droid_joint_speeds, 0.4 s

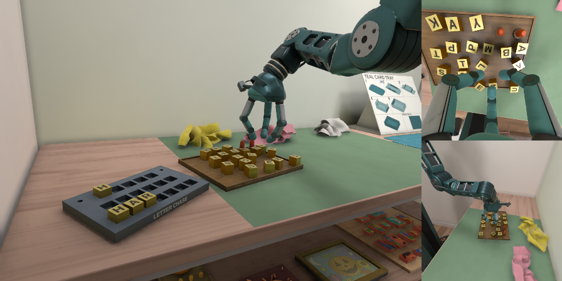R joints 35 20 80 41 -96 98, 463 -181 85, 0 0 -100, -60 -80 0, 32, tips 0 -25 152, 21 12 152, -21 12 152. Torso joints 777. Camera 109 419 248, 64 -72 -26, -73 -68 6

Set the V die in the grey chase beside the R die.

[0.24, 0.34, -0.76, -0.01, 0.11, -0.52, 0.78, 0.000, 0.000, 0.000, 0.000, 0.000, 0.000, 0.000, 0.000, 0.000, 0.000]
